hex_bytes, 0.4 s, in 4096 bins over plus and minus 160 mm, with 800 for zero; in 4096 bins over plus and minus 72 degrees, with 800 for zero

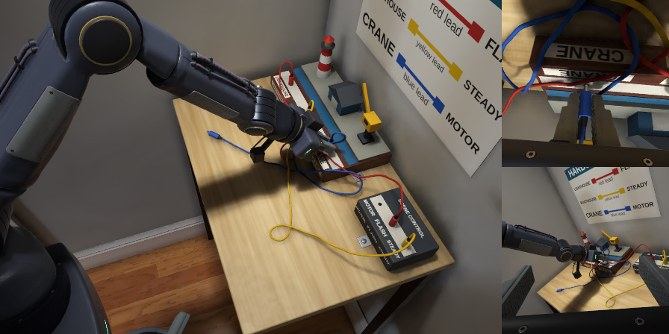R -23 409 73, 37 7 93, 87 34 -37, 110. L 151 682 546, 68 70 22, -31 0 95, 12. Camera 1545, -2 81 58, 100 2 0

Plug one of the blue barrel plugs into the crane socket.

8017FE7FA8008008000008597FA857800800800FFF
